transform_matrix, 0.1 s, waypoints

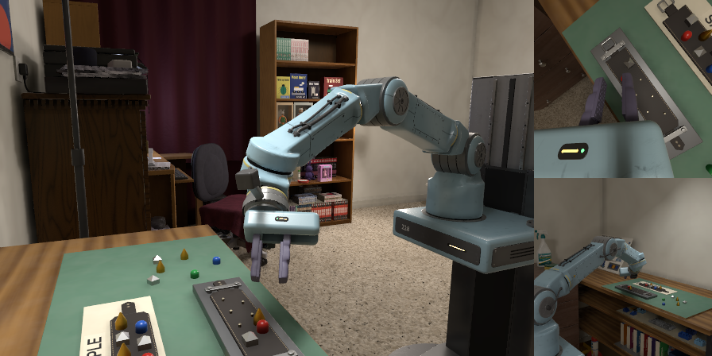R 785 355 884, 35 67 -65, 90 -44 3, 24. Base. Camera 965 822 1095, -37 -91 -17, -93 38 0
matrix: 0.269 0.897 0.350 0.785 0.592 -0.441 0.675 0.355 0.760 0.026 -0.649 0.884; gripper: 0.024
base: 0.000 0.000 0.000

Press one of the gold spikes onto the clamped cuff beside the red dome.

matrix: 0.324 0.893 0.311 0.782 0.643 -0.449 0.620 0.330 0.694 -0.001 -0.720 0.874
base: 0.001 0.000 0.000
